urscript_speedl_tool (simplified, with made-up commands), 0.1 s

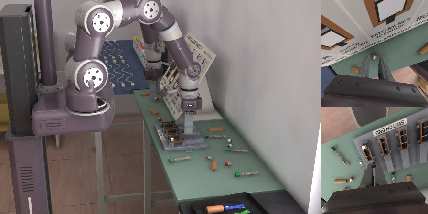R 99 659 1495, 1 100 0, -3 0 100, 11. L -22 690 1961, 4 100 0, -41 2 -91, 26. Base. Camera 722, 0 36 93, 100 0 0

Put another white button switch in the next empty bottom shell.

right: speedl(in_tool([0.132, 0.106, 0.043, -0.01, 0.00, -0.34]), a=5)
right: rq_move(232)
left: speedl(in_tool([0.000, 0.000, 0.000, 0.00, 0.00, 0.00]), a=5)
left: rq_move(186)
set_base([0.000, 0.000, 0.00])
